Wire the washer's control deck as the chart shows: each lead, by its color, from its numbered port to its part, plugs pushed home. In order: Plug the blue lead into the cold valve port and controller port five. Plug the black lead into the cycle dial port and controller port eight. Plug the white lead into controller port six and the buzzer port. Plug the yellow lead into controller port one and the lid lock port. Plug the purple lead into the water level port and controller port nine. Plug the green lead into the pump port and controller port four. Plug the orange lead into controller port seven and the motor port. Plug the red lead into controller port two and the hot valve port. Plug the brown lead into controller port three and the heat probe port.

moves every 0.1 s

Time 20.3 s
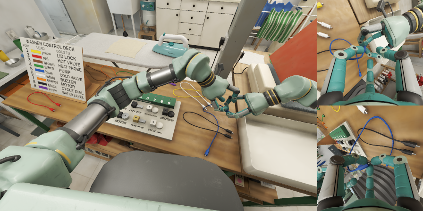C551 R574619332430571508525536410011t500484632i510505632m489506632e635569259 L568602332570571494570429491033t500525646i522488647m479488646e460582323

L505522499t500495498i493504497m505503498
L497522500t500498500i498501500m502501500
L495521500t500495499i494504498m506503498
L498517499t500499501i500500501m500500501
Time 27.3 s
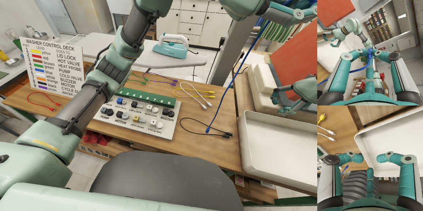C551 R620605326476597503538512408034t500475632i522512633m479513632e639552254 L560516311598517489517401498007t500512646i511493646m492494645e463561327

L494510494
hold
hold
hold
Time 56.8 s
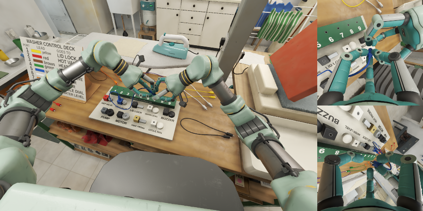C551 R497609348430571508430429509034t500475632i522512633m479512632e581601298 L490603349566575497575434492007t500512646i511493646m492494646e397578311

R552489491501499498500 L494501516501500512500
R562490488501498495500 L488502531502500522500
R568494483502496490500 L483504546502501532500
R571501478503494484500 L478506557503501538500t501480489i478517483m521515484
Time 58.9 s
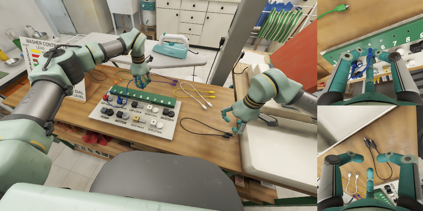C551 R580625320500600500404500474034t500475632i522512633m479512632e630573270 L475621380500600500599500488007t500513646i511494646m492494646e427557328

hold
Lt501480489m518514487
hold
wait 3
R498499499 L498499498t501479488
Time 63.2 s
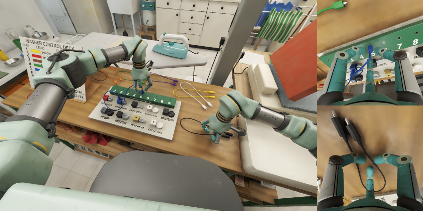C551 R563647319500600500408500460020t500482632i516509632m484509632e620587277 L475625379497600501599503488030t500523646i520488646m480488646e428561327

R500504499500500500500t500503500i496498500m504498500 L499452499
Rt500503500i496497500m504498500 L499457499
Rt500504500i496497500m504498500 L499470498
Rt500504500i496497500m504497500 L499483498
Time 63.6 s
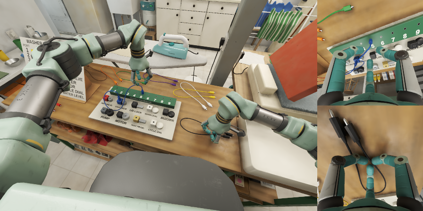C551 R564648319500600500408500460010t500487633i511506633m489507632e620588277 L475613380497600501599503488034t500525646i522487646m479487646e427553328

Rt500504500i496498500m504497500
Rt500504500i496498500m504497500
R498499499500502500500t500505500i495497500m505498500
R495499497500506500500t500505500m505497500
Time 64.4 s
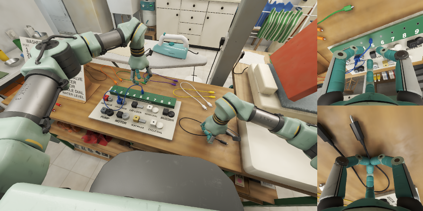C551 R559647317500600500401500484002t500491634i508504634m492504634e618589278 L475612379497600501599503488034t500525646i522487646m479487646e427551328

R477498488500532500500e489501512
R478498488500531500500e489502511
R481499490500527500500e489505509
R485499492500522500500e491506506
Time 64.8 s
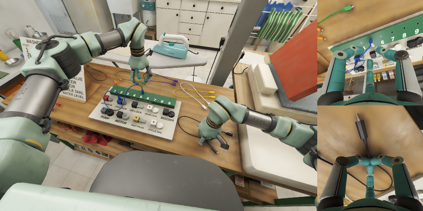C551 R552647313500600500402500519001t500492634i508504634m493504634e615590281 L475612379497600501599503488034t500525646i522487646m479487646e427551328

R490499495500514500500
hold
R498498498500503500500
hold
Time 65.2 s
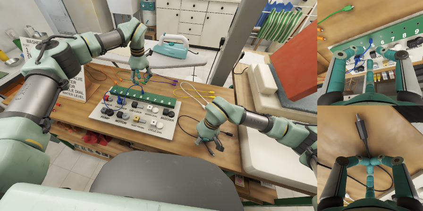C551 R550647312500600500404500528001t500492634i508504634m493504634e613591282 L475612379497600501599503488034t500525646i522487646m479487646e427552328

hold
hold
hold
hold
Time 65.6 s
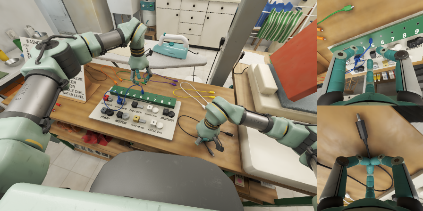C551 R550647312500600500404500529001t500492634i508504634m493504634e613591282 L475612379497600501599503488034t500525646i522487646m479487646e427552328

hold
hold
hold
hold
hold
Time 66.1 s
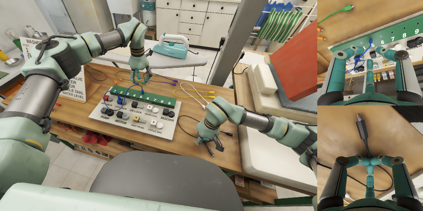C551 R550647312500600500404500529001t500492634i508504634m493504634e613591282 L475612379497600501599503488034t500525646i522487646m479487646e427552328

hold
hold
hold
hold
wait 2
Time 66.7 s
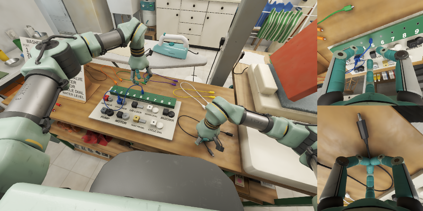C551 R550647312500600500404500529001t500492634i508504634m493504634e613591282 L475612379497600501599503488034t500525646i522487646m479487646e427552328

hold
Ri492496494m507495494 L507496492499500496500
Rt500499497i498499496m501499496 L516492484499500490500
Rt500490499i507504498m492504498 L530486470497500480500
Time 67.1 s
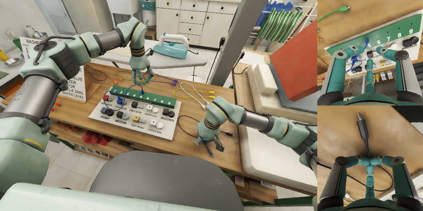C551 R550647312500600500404500529002t500491633i508504633m492504633e613591282 L478611377503600500599497488034t500525646i522487646m479487646e426552327

Rt500486500i512507499m488507499 L542480459497500472500
Rt500486501i512508500m488508500 L552476450496500465500
Rt500498500i503502501m497502501 L557474446495500462500e478546489
R500497499t500496499i505503500m495503500 L557474445495501462500e484554487
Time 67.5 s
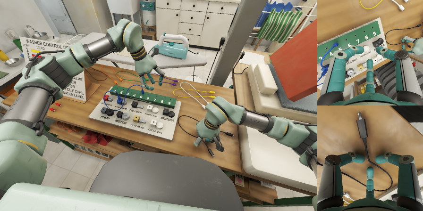C551 R550647312500600500404500528026t500478633i518511633m482511633e613591282 L496603361541591496591459489034t500525646i522487646m479487646e416561324

R500493499500499500500 L554476448495501464500
R500484499500497500500t500497500i503502500 L544480458496500470500
R500476496500493500500 L532485469496500478500
R501468490500483500500 L518491482498500487500
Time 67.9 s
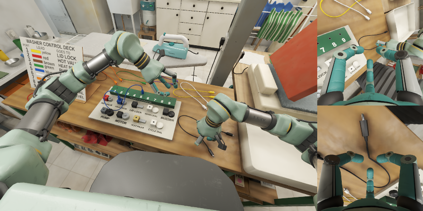C551 R550642312500600500403500524034t500475633i521513633m478513632e614589283 L511596347568573492573432491034t500525646i522487646m479487646e414577320

R503464484500470500500 L508495490
R504463476500454500500
R504464471500442500500
R505466468500436500500 L500499499
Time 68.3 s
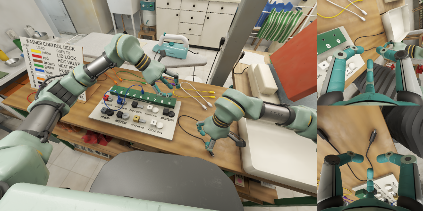C551 R551630305500600501404500471034t500475633i521513633m478513632e618578284 L513596346570571492571430491034t500525646i522487646m479487646e414580320

R505469468499437500500
R505478472499445500500
R503489477499457500500
R502499485500473500500
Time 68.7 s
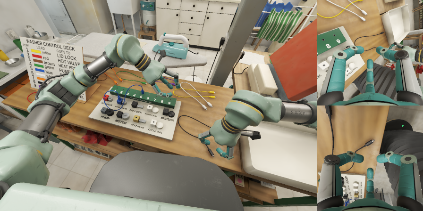C551 R553624296500600500438500421034t500475633i521513633m478513632e622568283 L513596346570571492571430491034t500525646i522487646m479487646e414580320

R500505492500486500500
R500505497
hold
hold
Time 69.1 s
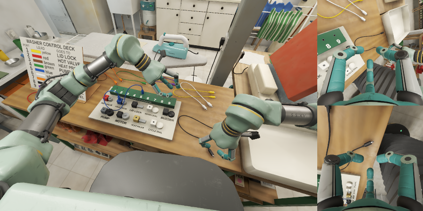C551 R553625295500600500444500417034t500475633i521513633m478513632e622568283 L513596346570571492571430491034t500525646i522487646m479487646e414580320

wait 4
R502506498500501500500 L502499499
R505513497500502500500t500502500 L504499498
R510526496500505499500t500501500i499499500m502499500 L505499498
R513535495500506499500t500501500 L505499498
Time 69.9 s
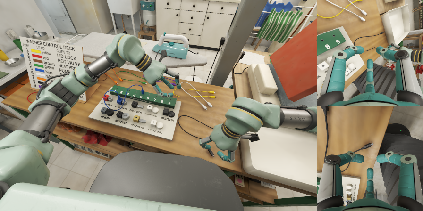C551 R555629294500600500443500418033t500476633i521513633m478513632e623571281 L514596346570571492571430492034t500525646i522487646m479487646e415580320

R512539495500506500500
R510538495500505500500m500499500
R505532497t500502499i497498499m503498499 L500498499500500499500
R502526498t500503500i497498500m503498500
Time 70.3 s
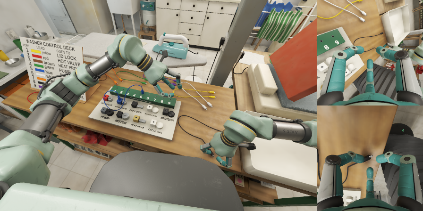C551 R558642293500600499438499422030t500477632i520512632m480511632e625578275 L515596346570571492571430491034t500525646i522487646m479487646e415580320

R500518499t500504500i496498500m504498500
R499512499t500504500i496498500m504498500
R499506499t500504500i496498500m504498500
R499503499t500503500i496498500m504498500
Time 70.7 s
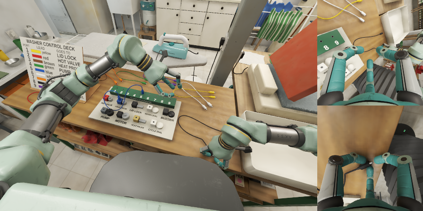C551 R558648293500600500438500422020t500482632i515509632m485509632e625581274 L515596346570571492570429492034t500525646i522487646m479487646e416580320

Rt500504500i496498500m504498500
Rt500504500i496497500m504498500
Rt500499500i500499500m500499500
Rt500500499i498498498m503498498
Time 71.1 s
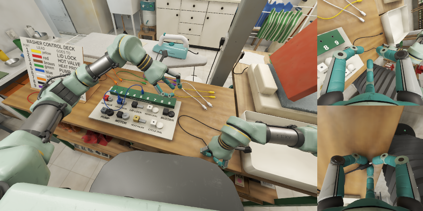C551 R558648293500600500438500422014t500484633i513507633m487508633e625581274 L515596346570571492570429492034t500525646i522487646m479487646e416580320

R500497499t500503497i495497496m505497496
R500493499t500505497i493497495m507496495
R500481500t500504498i495498497m505497497
R498469502501498502500m504496498
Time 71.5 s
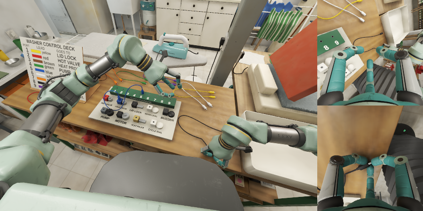C551 R558646293500600500438500422011t500484632i510506630m489507631e625580274 L515596346570571492570429492034t500525646i522487646m479487646e415580320

R496456511502492506500i499499500m503497498
R493449522503485510500
R490446537505476516500
R488448549507470521500i498498499m503496497e508473497
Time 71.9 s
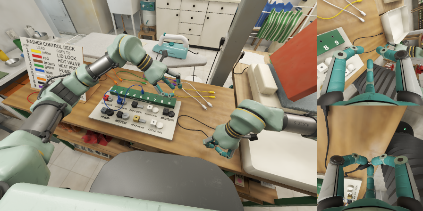C551 R556631299490600502450497414012t500484632i511506631m489507632e628572274 L515596346570571492570429492034t500525646i522487646m479487646e416580320

R486454557510465525500t500504498i497498498m504496497 L500499499
R485462560514464526500t500505497m505495496 L502499499
R485473560518464526500i496498498 L507499498
R485483560521465526500 L513499497
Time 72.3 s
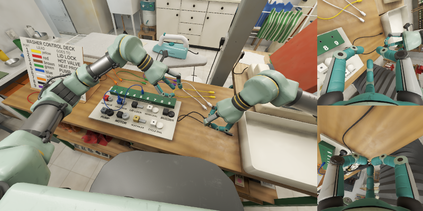C551 R551618319461592505489500401011t500485632i510506631m489507632e629567273 L515596346570571492570429492034t500525646i522487646m479487646e416580320

R485491558522467525500 L518498496
R486494554523471523500m505495496 L522498496
R488496544520478518500 L524498496
R491497531516485513500 L523499496
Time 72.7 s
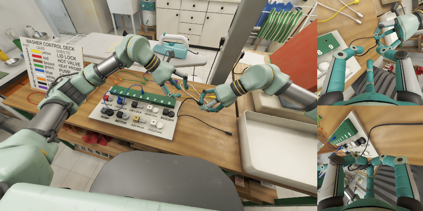C551 R545615338435576507520526406011t500485632i510506631m489507632e625573277 L522596345570571492570429492034t500525646i522487646m479487646e422580322

R494498517510491508500 L518499496
L513499496
hold
hold
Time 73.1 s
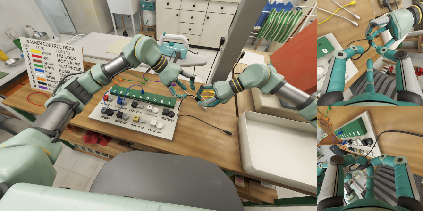C551 R544614343430571508526535410011t500485632i510506631m489507632e623576278 L528596344570571492570429492034t500525646i522487646m479487646e426580323

hold
hold
Ri497498499m505494496
hold
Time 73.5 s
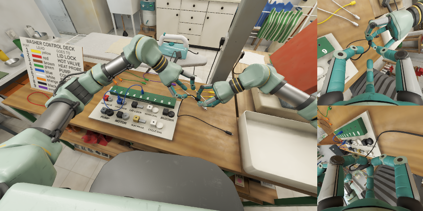C551 R544614343430571508525535410011t500485632i510506631m489507632e623576278 L528596344570571492570429492034t500525646i522487646m479487646e426580323

hold
L500498499
L506497498
L513496498500500501500
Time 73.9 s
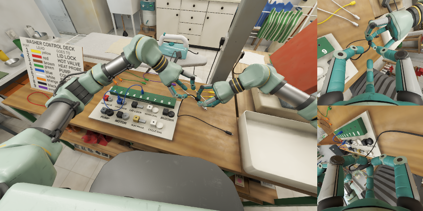C551 R544614343430571508525535410011t500485632i510506632m488506632e623576278 L529596344570571492570429492034t500525646i522487646m479487646e427580323

L523497497
L529501496
L528508496
L520516497500500500500t500497500i497502500m502502500
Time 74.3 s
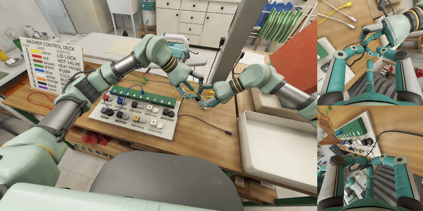C551 R544614343430571508525535410011t500485632i510506632m488506632e623576278 L537596343570571491571430492034t500525646i522487646m479487646e435579325

L506521498t500494498i493504498m506504498
L497523498t500498500i498501500m501501500
L494521499500500500500t500494498i493504497m506504497
Rt500506497i498498499m504494496 L498517499t500489495i486508493m513508493
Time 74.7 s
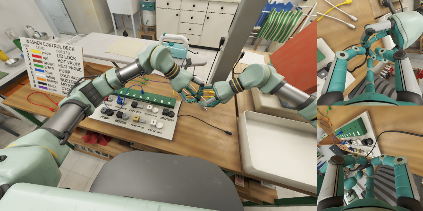C551 R544614343430571508525535410011t500485632i510506632m488506632e623576278 L539604343570571491571430492024t500520646i517490645m483490645e435584323

L503512498t500497501i498501501m501501502e506511496
L506509498t500501503i502499504m497499504
L505505498t500502504i508496505m497498505
Lt500497501m502501501
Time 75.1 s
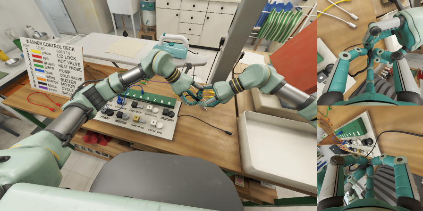C551 R544615343430571508525535410011t500485632i510506632m488506632e623576278 L540608343569571491571430492017t500517647i515492646m485492647e437587322

Lt500495500m504502500
Lt500494500i501499500m505503500
Lt500499500m505503500
Lm505504499
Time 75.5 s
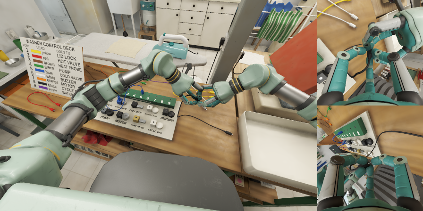C551 R544615343430571508525535410011t500485632i510506632m488506632e623576278 L540608343569571491571430492015t500513648i517490647m489492648e437587322

Lt500493497i494503497m506505496
Lt500483491i482511490m517512488
Lt500475485i472516481m527517478
L499499499i477514484
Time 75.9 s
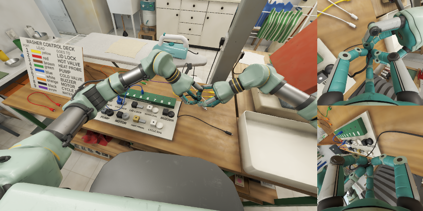C551 R544615343430571508525535410011t500485632i510506632m488506632e623576278 L540608343569572491571430492008t500511646i512493645m492493646e437587322

Lm525518479
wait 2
Rt500503498i499499499m502497498
Rt500501500i499500500m501500500
Rt500498500i501501500m499501500
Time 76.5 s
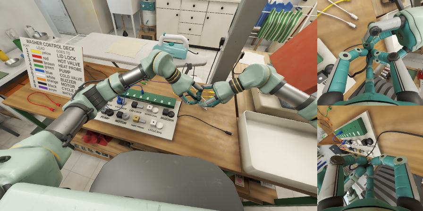C551 R544615343430571508525535410012t500484633i510506632m488507632e623576278 L540608343569572491571430492007t500510646i512493644m492493646e437587322

Rt500497500i503501500m497501500
Rt500496500i504502500m496502500
Rt500492501i509505500m493504500
Rt500490501i509505500m493504500
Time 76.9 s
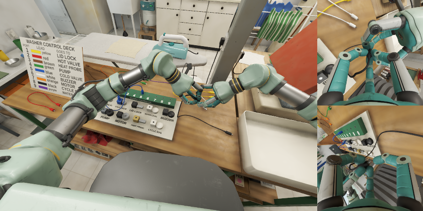C551 R544615343430571508525535410025t500477633i516509632m483510632e623576278 L540608343569572491571430492007t500510646i512493644m492493646e437587322

Rt500491501
Rt500498499i504502501m497502501 Lm524519479
Rt500502499
Rt500503499
Rt500502500
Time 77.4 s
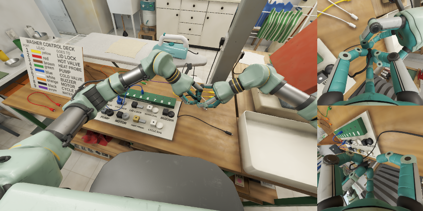C551 R544615343430571508525535410034t500474633i522512633m479512633e623576278 L540609343569571491571430492007t500510646i512493644m492494646e437587322

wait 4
R502499499
R506498498
R515497497
R526494495
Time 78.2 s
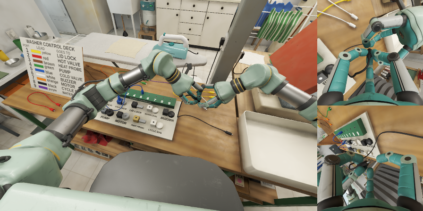C551 R546614342430571508525536410034t500475633i522512633m479512633e624575277 L540609343569571491571430492007t500510646i512493644m492494646e437587322

R539492492499501498500
R549490488498502495500 Li478514484m523520479
R553491478495505487500
R550497465491508476500
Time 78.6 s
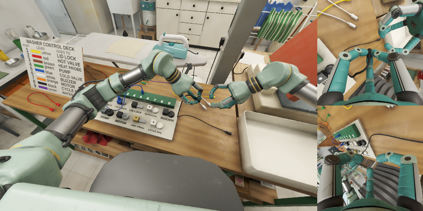C551 R561612339434574508525532409034t500475633i522512633m479512633e630571270 L540609343569571491571430492007t500510646i512493644m491494646e437587322

R542505452487513464500
R534514442485517455500 Li477515483m524520478
R527521444488519454500 Lt500476485m525520478
R521526453492517460500
